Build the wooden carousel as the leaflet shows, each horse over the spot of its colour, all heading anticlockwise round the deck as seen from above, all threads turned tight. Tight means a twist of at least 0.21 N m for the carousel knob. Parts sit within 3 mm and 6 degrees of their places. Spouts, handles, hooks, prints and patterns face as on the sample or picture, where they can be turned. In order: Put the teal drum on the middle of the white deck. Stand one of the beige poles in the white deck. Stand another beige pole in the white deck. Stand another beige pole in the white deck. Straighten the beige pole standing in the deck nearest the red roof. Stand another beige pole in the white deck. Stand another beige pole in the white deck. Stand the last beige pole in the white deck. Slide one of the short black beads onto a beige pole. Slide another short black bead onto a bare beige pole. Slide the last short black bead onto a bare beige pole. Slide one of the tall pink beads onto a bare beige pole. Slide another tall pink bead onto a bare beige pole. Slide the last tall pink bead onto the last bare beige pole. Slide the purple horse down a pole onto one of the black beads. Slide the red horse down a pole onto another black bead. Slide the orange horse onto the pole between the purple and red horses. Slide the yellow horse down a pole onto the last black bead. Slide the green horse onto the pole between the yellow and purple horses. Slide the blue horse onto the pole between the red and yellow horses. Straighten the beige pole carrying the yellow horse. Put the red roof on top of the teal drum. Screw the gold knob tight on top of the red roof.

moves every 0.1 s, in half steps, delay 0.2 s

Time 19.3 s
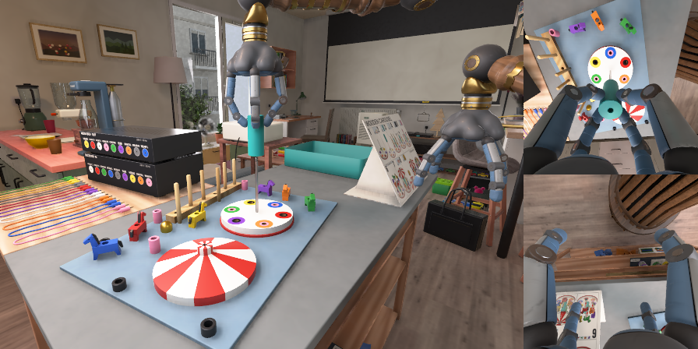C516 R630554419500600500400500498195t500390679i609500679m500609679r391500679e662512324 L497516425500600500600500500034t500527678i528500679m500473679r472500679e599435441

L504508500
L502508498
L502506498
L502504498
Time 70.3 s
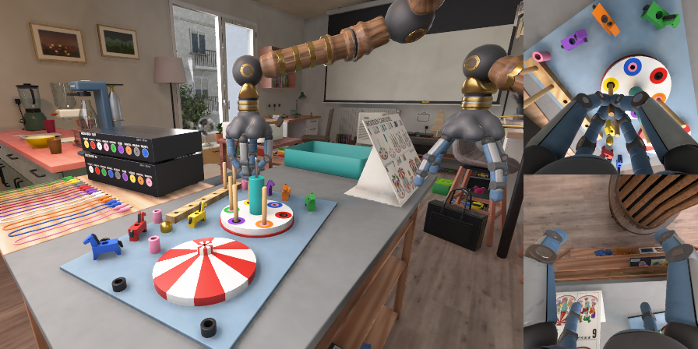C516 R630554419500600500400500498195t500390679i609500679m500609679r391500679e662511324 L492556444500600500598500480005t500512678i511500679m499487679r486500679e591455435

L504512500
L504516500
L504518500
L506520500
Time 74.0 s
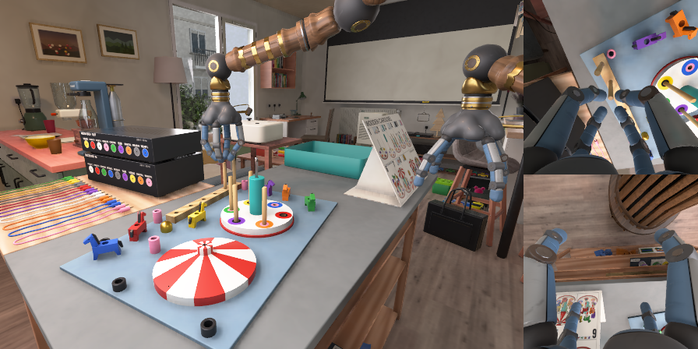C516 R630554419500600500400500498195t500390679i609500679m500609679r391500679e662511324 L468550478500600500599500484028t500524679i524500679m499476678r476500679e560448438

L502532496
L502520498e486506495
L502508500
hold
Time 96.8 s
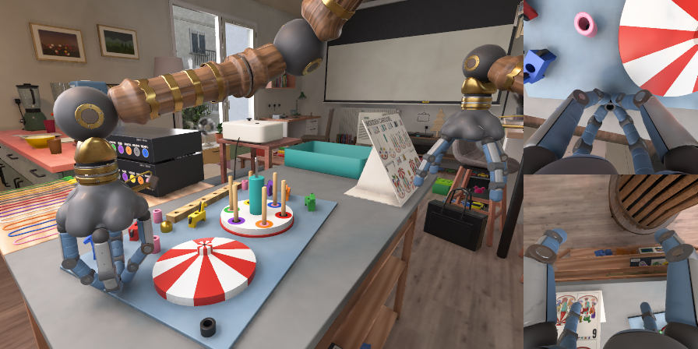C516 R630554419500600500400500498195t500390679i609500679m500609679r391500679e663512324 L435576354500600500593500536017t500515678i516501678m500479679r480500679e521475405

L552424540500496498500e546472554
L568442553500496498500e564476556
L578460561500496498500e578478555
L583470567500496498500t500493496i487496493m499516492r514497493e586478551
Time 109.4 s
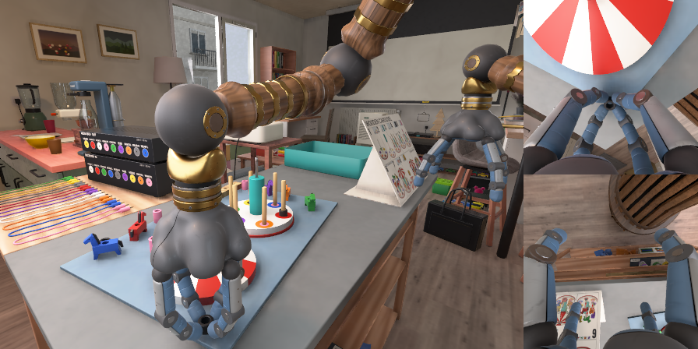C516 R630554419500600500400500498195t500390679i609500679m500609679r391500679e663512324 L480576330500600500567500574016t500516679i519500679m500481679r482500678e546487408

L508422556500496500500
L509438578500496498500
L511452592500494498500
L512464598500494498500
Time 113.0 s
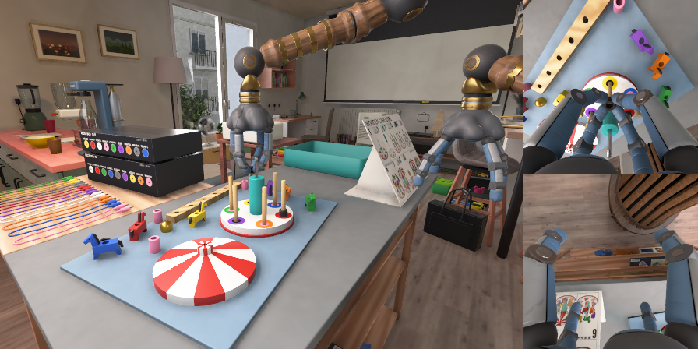C516 R630554419500600500400500498195t500390679i609500679m500609679r391500679e662512324 L492551445500600500550500587016t500516678i519500679m500480679r482500679e590442441

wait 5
L500506496
L498520496
L498536496e486518495
L500548498e486524493
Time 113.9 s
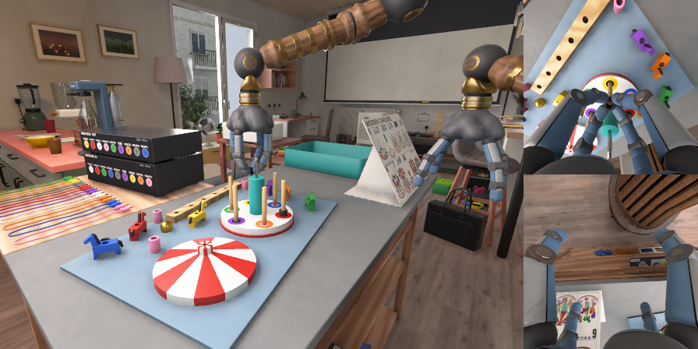C516 R630554419500600500400500498195t500390679i609500679m500609679r391500679e662512324 L492552444500600500550500587016t500516678i519500679m500480679r482500679e589443441

L502556500e486530491
L502558498
L502556496
L502550498
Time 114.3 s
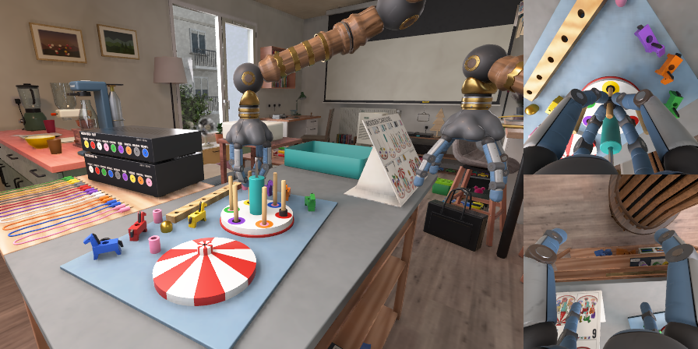C516 R630554419500600500400500498195t500390679i609500679m500609679r391500679e662512324 L492560444500600500550500587016t500516678i519500679m500480679r482500679e586448439

L502536498
L502520498
hold
L502500498
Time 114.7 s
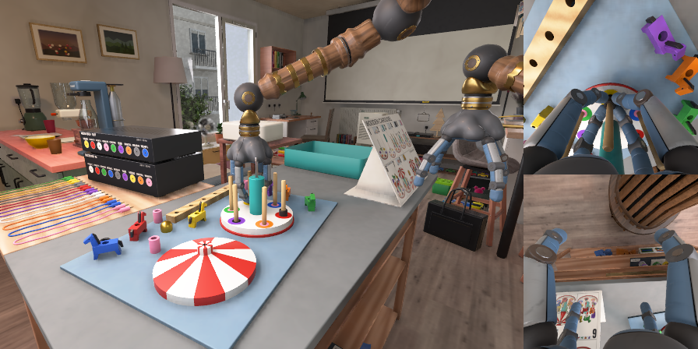C516 R630554419500600500400500498195t500390679i609500679m500609679r391500679e662512324 L492573444500600500550500587016t500516678i519500679m500480679r482500679e584454436

hold
hold
Lt500495498i493499497m500509496r508499496
Lt500499500i499500500m500501500r501500500
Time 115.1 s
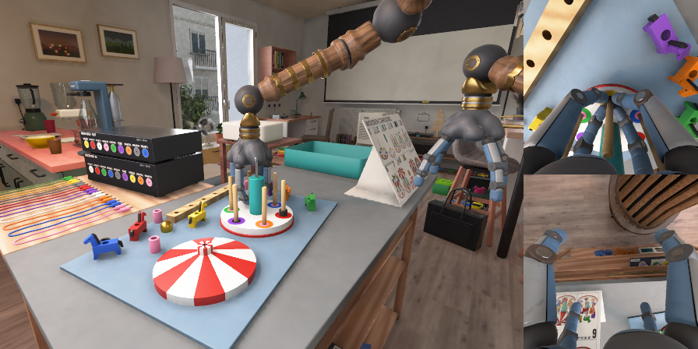C516 R630554419500600500400500498195t500390679i609500679m500609679r391500679e662512324 L492574444500600500550500587016t500516678i519500679m500480679r482500679e584455436

Lt500501500i501500500m500499500r499500500
Lt500501500i502500500m500498500r498500500
Lt500502499i502500499m500497499r498500499
Lt500503500i503500500m500497500r497500500
Lt500507500i506500500m500494500r494500500
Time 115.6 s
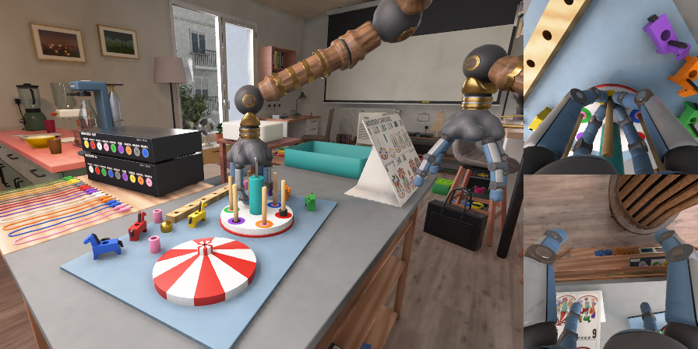C516 R630554419500600500400500498195t500390679i609500679m500609679r391500679e662512324 L492574444500600500550500587019t500518679i521500679m500479679r480500679e584455436

Lt500508500i507500500m500494500r493500500
Lt500508500i507500500m500494500
Lt500506500i504500500m500495500
L502496498t500502501i499500501m500500501r500500501
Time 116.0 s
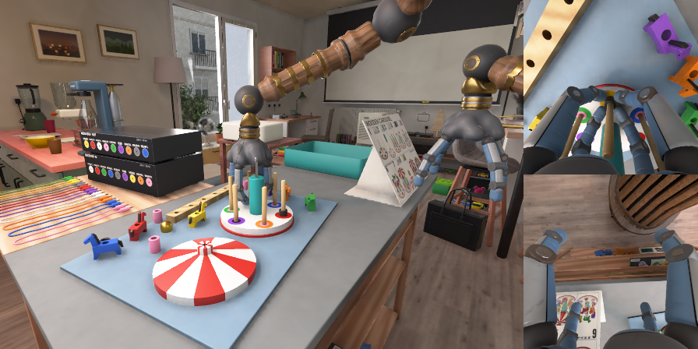C516 R630554419500600500400500498195t500390679i609500679m500609679r391500679e662512324 L492574444500600500550500587026t500522678i524500678m500476678r477500678e584455436

L500490494t500498500i496500499m500503499r503500499
L500480492t500493497i491500496m500510496r509500496
L502464494t500489495i486500493m500515493r514500493
L502444498t500501501i501500501m500499501r499500501e509468514
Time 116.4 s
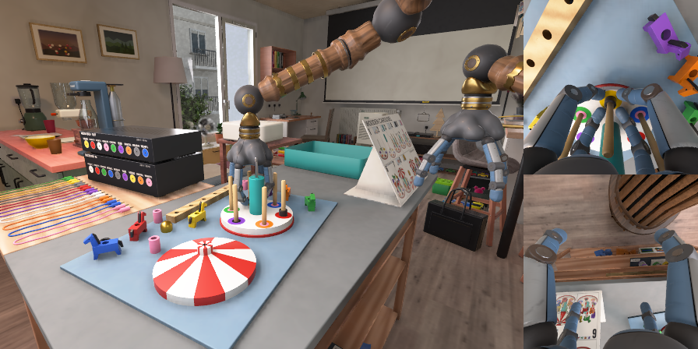C516 R630554419500600500400500498195t500390679i609500679m500609679r391500679e662512324 L492574444500600500550500587035t500528679i527500679m500473679r474500679e584455436

L502422498t500501501i500500501m500499501r500500501e513456518
L502406498t500498499i497500499m500502499r503500499e515448519
L502402498t500502501i504500502m500496502r495500502e515448517
L494408492t500503502i505500503r494500503e505454516
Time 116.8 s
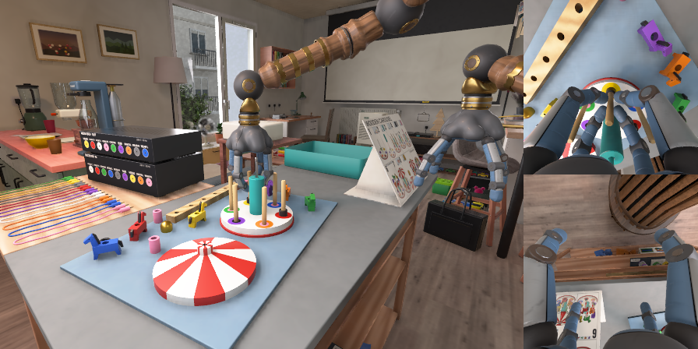C516 R630554419500600500400500498195t500390679i609500679m500609679r391500679e662512324 L492562443500600501550500587025t500523677i521500676m500479676r480500676e587448439

L479416481498498500500m500494504e489460514
L459442464
L436482446500496498500
L422514435500494498500
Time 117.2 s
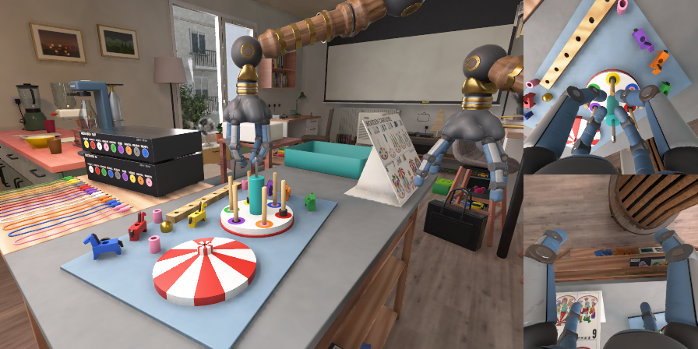C516 R630554419500600500400500498195t500390679i609500679m500609679r391500679e662511324 L491545442499600501550500587028t500524678i523500678m500477678r477500678e589438442

L419524431e412526493
L421522431500496500500e414526489
L423520433500494502500e413526485
L423520433500494502500e413528479
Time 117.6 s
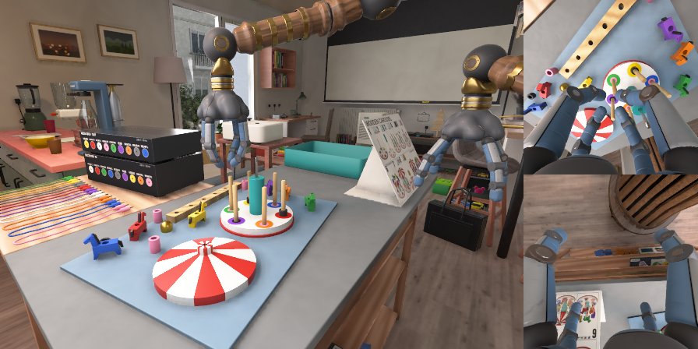C516 R630554419500600500400500498195t500390679i609500679m500609679r391500679e662511324 L474543429501600500547500588031t500525679i525500679m500475679r475500679e572441442

L421522433500496502500e411526475
L421522433500496502500e411522471
L421522433500496502500e411522465
L421522433500496502500e412522461
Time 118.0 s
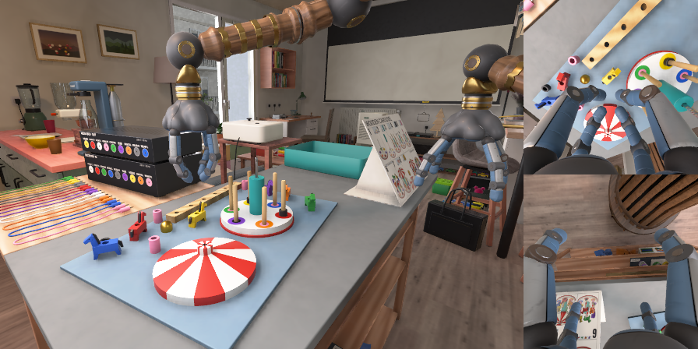C516 R630554419500600500400500498195t500390679i609500679m500609679r391500679e662512324 L458547416501600500544500590031t500525679i525500679m500475679r475500679e552446438

L421522433500494502500e412522455
L423522433502494502500e414520451
L421520433502496502500e414514447
L423522433500496502500
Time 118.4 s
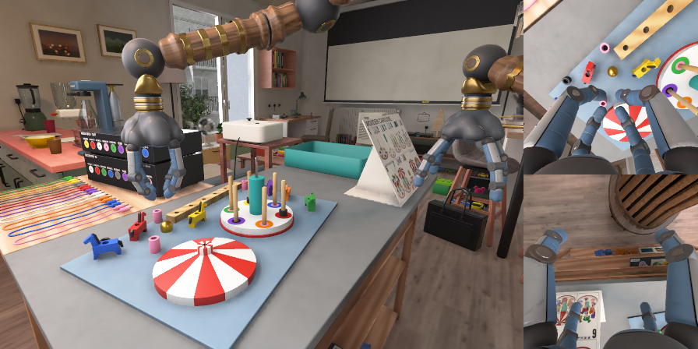C516 R630554419500600500400500498195t500390679i609500679m500609679r391500679e663512324 L438554400501600499540500592031t500525679i525500679m500475679r475500679e532451429

L426522437500496502500
L440524448500496502500
L463528467
L483522485502498504500
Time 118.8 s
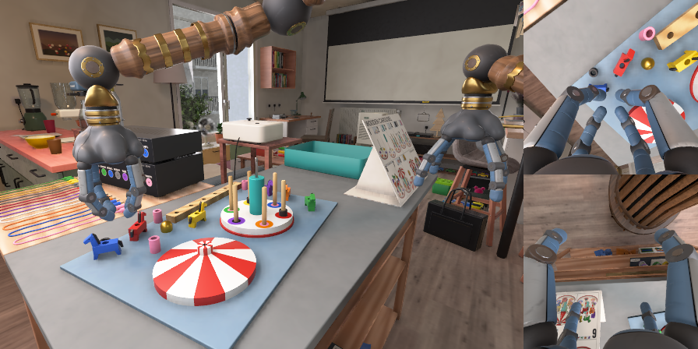C516 R630554419500600500400500498195t500390679i609500679m500609679r391500679e663512324 L421559386501600500537500593031t500525679i525500679m500475679r475500679e514454417

hold
L502498500
hold
hold
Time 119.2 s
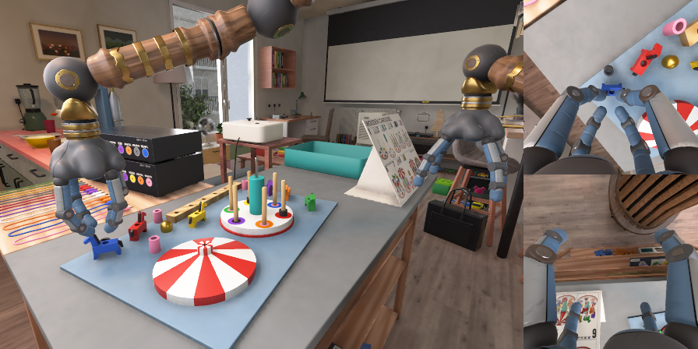C516 R630554419500600500400500498195t500390679i609500679m500609679r391500679e663512324 L415564381500600500535500594031t500525679i525500679m500475679r475500679e508457411

Lt500505500i506500500m500495500r494500500
Lt500508500i508500500m500492500r492500500
hold
hold
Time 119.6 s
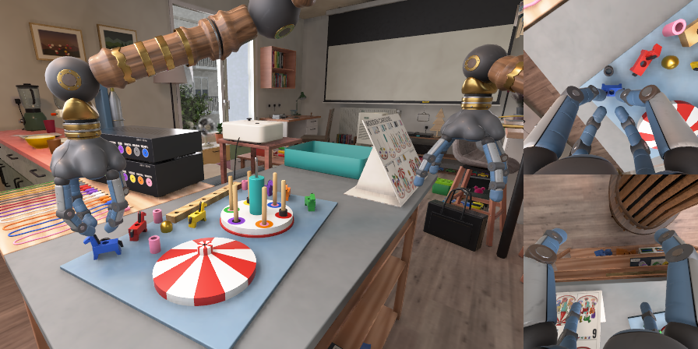C516 R630554419500600500400500498195t500390679i609500679m500609679r391500679e663512324 L415564381500600500535500593032t500526679i526500679m500474679r474500679e508457411

hold
hold
L502506498
L502520498
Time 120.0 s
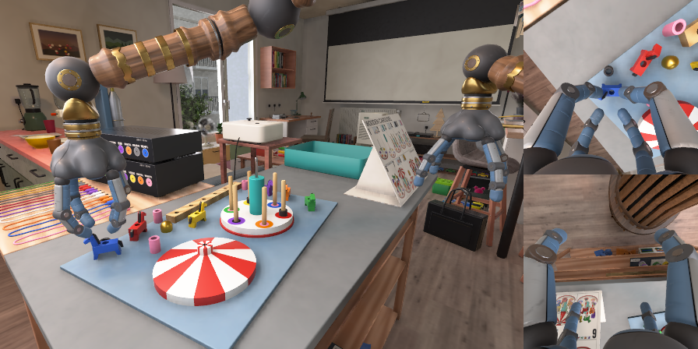C516 R630554419500600500400500498195t500390679i609500679m500609679r391500679e663512324 L415564381500600500536500593046t500533679i533500679m500467679r467500679e508457411

L504536498e491514482
L504546498e489518476
L502544498e491520476
L502534498
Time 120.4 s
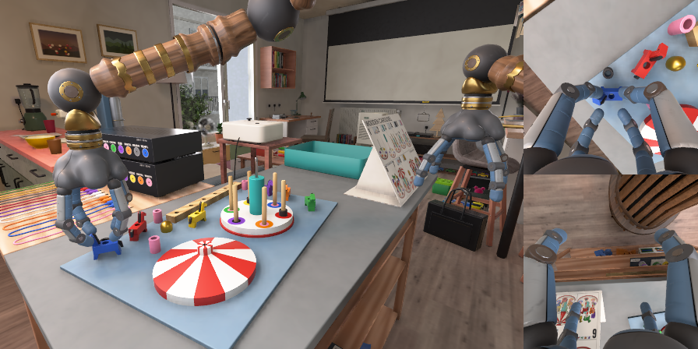C516 R630554419500600500400500498195t500390679i609500679m500609679r391500679e663512324 L415569381500600500536500593047t500533679i533500679m500467679r467500679e508458409

L502520498
hold
hold
hold
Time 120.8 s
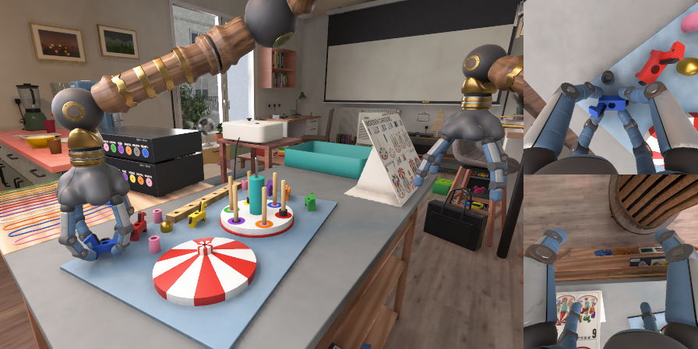C516 R630554419500600500400500498195t500390679i609500679m500609679r391500679e663512324 L415577381500600500536500593047t500533679i533500679m500467679r467500679e507462405

hold
Lt500495500i495500500m500506500r505500500
hold
Lt500495500i495500500r505500500
Lt500495500i494500500m500506500r506500500
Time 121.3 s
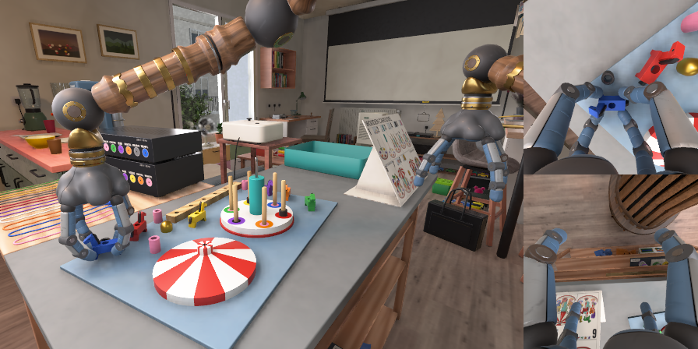C516 R630554419500600500400500498195t500390679i609500679m500609679r391500679e663512324 L415577381500600500536500593045t500532679i532500679m500468679r468500679e507462405

Lt500495500i494500500m500506500r506500500
Lt500499499i497500498m500504498r503500498
Lt500496497i493499495m501508495r507501495
Lt500495496i492499494m501509494r509501494
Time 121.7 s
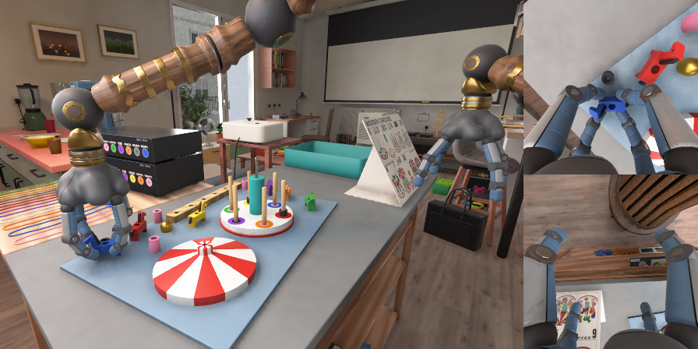C516 R630554419500600500400500498195t500390679i609500679m500609679r391500679e663512324 L415577381500600500535500593034t500527679i527500680m499473680r473500680e507462405

L504492496i492498496m502508496r507502496
L506482494i494497498m503506498r506503498
L510482488m503506497
L513492479m504506497r506504498
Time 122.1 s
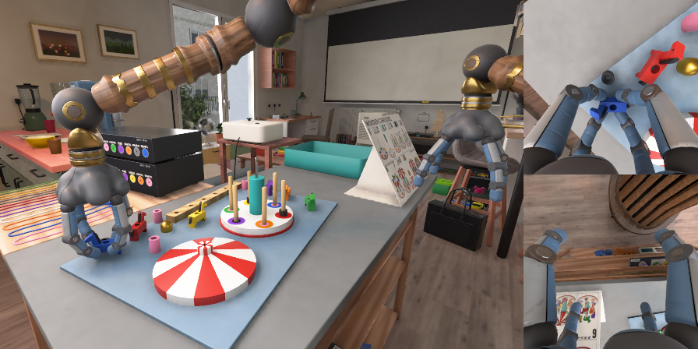C516 R630554419500600500400500498195t500390679i609500679m500609679r391500679e663512324 L415577381500600500535500593031t500526678i525502677m498476678r475498677e507462405

L511504478
L505512486
L504512494i494496497r505506497
hold
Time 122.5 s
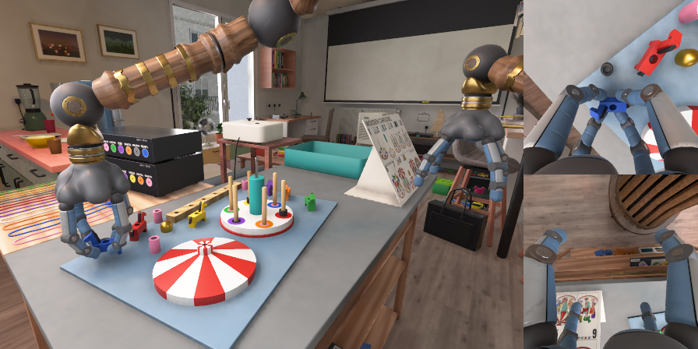C516 R630554419500600500400500498195t500390679i609500679m500609679r391500679e663512324 L417575378500600500536500593031t500526678i525502678m498476678r475498678e508462406

hold
Li494495497m505506497r505506498
hold
Lt500498499i497497499m503503499r503503499
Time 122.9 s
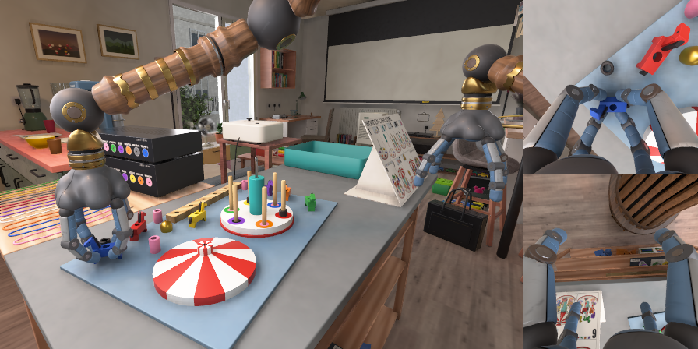C516 R630554419500600500400500498195t500390679i609500679m500609679r391500679e663512324 L417577377500600500535500593031t500526678i525502678m498476678r475499677e508463406

Lt500499500i500501500m499500500r500500499
Lt500501500i501500500m500499500r499500500
Lt500502500i502500500m500498500r498500500
Lt500503500i503499500m501497500r498501500
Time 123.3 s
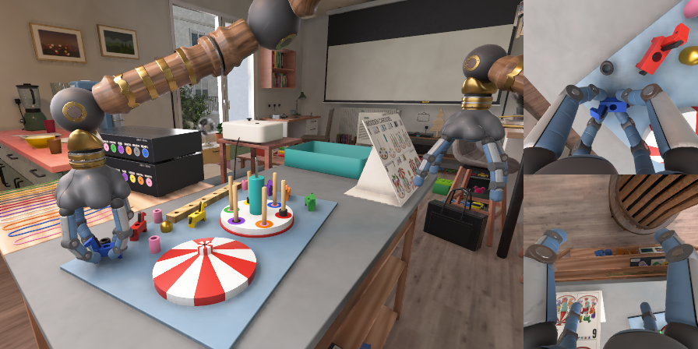C516 R630554419500600500400500498195t500390679i609500679m500609679r391500679e663512324 L417577377500600500536500593032t500527678i525502678m498476678r474499678e508463406

Lt500503500i503499500m501497500r497501500
Lt500503500i503499500m501497500r497501500
Li503499500m501496500
Li504499501m501496501r497500501
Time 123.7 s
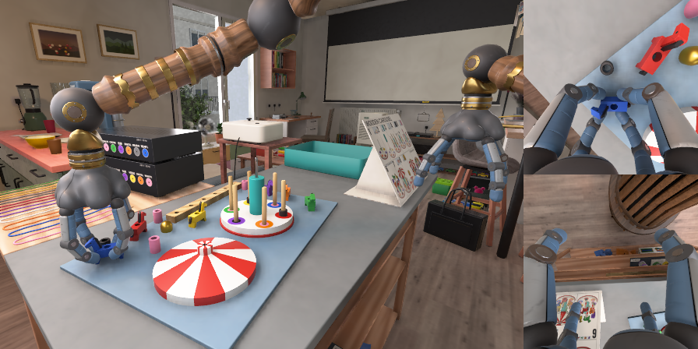C516 R630554419500600500400500498195t500390679i609500679m500609679r391500679e663512324 L417577377500600500535500593037t500530678i528502678m498473678r472499678e508463406

Lt500501501m501496501r497501501
L504494498t500501501
L508490498m501498500
L508482498t500501500i501499500
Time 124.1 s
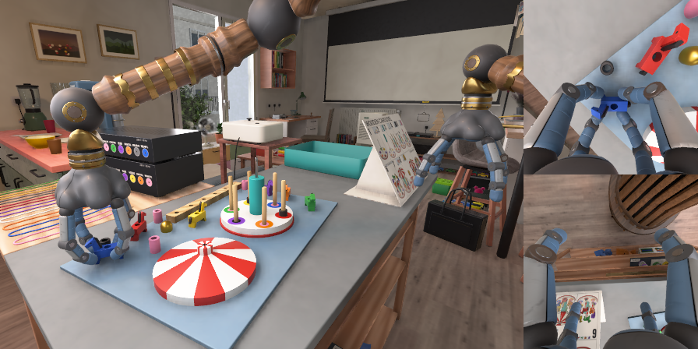C516 R630554419500600500400500498195t500390679i609500679m500609679r391500679e663512324 L417577377500600500535500593043t500532678i532501678m499469679r469499678e508463406

L506470498
L502452498e499476516
L502434498e499466524
L496428506e497466522
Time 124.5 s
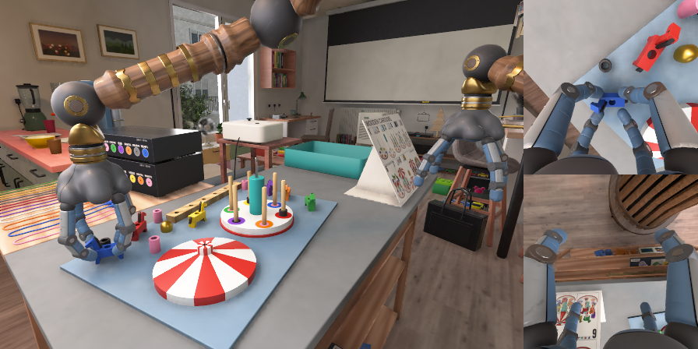C516 R630554419500600500400500498195t500390679i609500679m500609679r391500679e663512324 L418574377500600500535500593046t500533679i533500679m500467679r468500678e509462408

L487434519498498498500e493468514
L477468535498496498500r499500500
L468516549500494500500
L468550549500494500500
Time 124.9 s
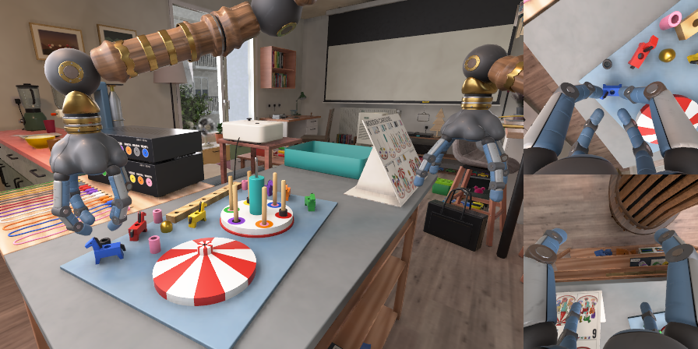C516 R630554419500600500400500498195t500390679i609500679m500609679r391500679e663512324 L417561378499600500535500594047t500533679i533500679m500467679r468500678e509454413

L475560535500496500500
L485554523
L494542510502498502500
L502526502
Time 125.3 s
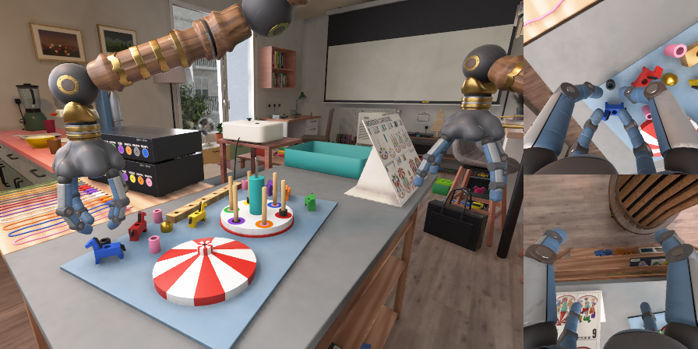C516 R630554419500600500400500498195t500390679i609500679m500609679r391500679e663512324 L411566388501600499532501595047t500533679i533500679m500467679r467500678e505457407

L502510500
hold
hold
hold
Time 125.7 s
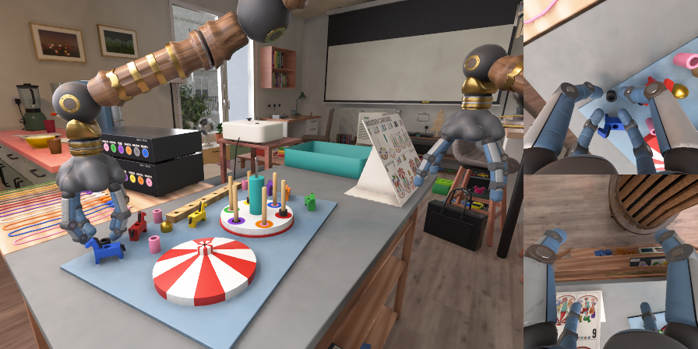C516 R630554419500600500400500498195t500390679i609500679m500609679r391500679e663512324 L409574391500600500531500595047t500533679i533500679m500467679r467500679e503460403

L504510498t500495500i495500500m500505500r504500500e492502490
L506522498e491506484
L504526498t500495500r504500500
L502520498t500497500i496500500m500504500r504500500
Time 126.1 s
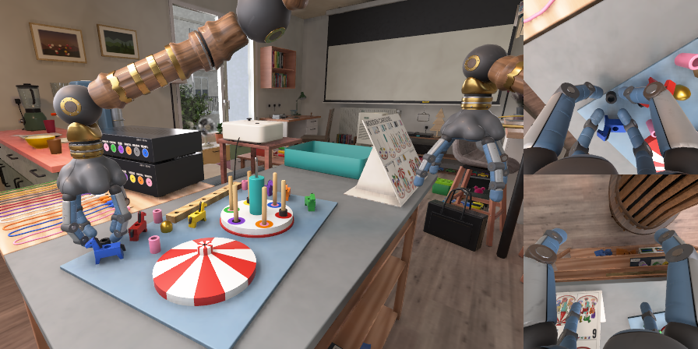C516 R630554419500600500400500498195t500390679i609500679m500609679r391500679e663512324 L409576391500600500530500595043t500531679i531500679m500469679r468500679e503460403

L502510498t500498499i497500499m500503499r503500499
Lt500495498i492500497m500508497r507500497
Lt500493497i491500496m500509496r508500496
Lt500494498i493500497
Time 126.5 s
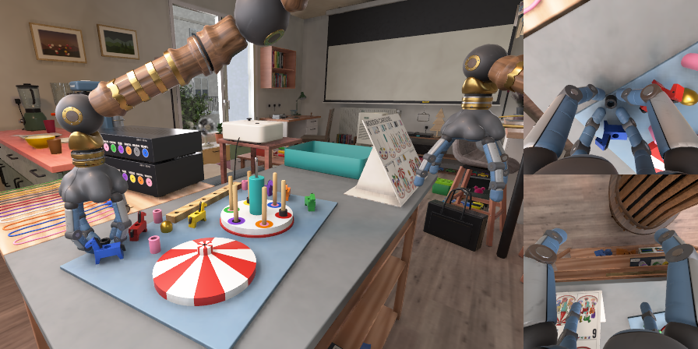C516 R630554419500600500400500498195t500390679i609500679m500609679r391500679e663511324 L409580391500600500531500595035t500527679i527500678m500472679r472500678e502462400

Li496500498m500505498r505500498
Lt500495498i494500497m500507497r506500497
L502494498i493500497m500507497r507500497
L504478498t500495498i493500497r507500497
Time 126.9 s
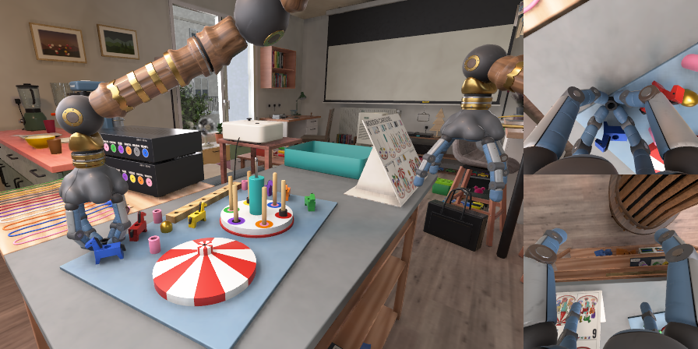C516 R630554419500600500400500498195t500390679i609500679m500609679r391500679e663511324 L409580391500600500531500595021t500522676i519500675m500481675r479500675e502462400

L508454500
L520430505500498500500
L536416511500496500500m500506497e538464565
L561422516500492500500e555464574
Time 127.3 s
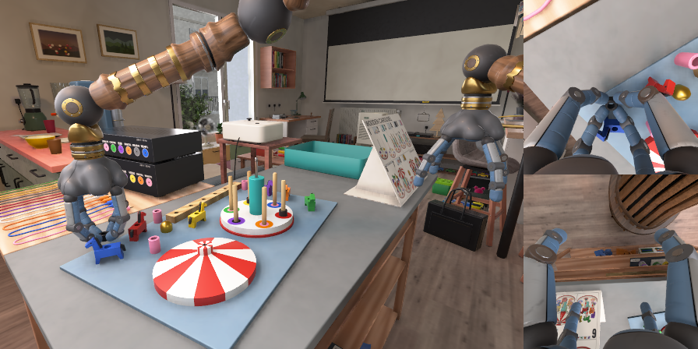C516 R630554419500600500400500498195t500390679i609500679m500609679r391500679e663511324 L410574391500600500530500595018t500520676i518500675m500482675r480500675e504460403

L583438521498490498500e571472571
L597456524498488498500e583480567
L603468526500488498500e588484561
L605474526500488498500e588486553
